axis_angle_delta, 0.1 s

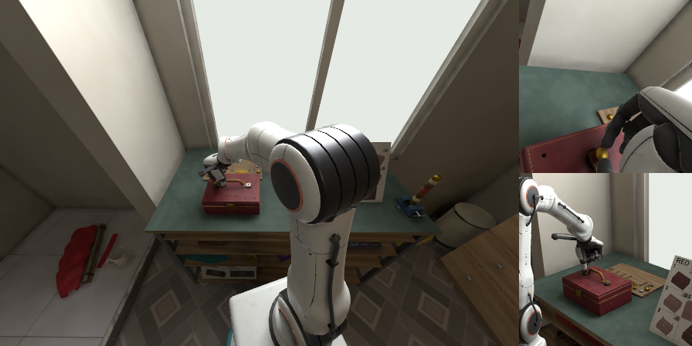R 630 150 121, 2 1 -100, 93 38 2, 5, tips 22 47 155, 28 83 157, 9 63 99, -14 59 88, -31 58 79. Base. Camera 21 132 708, 70 -22 -67, -30 -95 0

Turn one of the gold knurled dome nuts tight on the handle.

position: 0.0 0.0 0.0; rotation: 0.74 0.22 -0.63 0.1; gripper: 0.3; thumb: 0.3 -0.1 0.0; index: -0.2 0.1 0.0; middle: 0.0 0.0 0.0; ring: 0.0 0.0 0.0; little: 0.1 0.0 0.0
base: 0.0 0.0 0.0
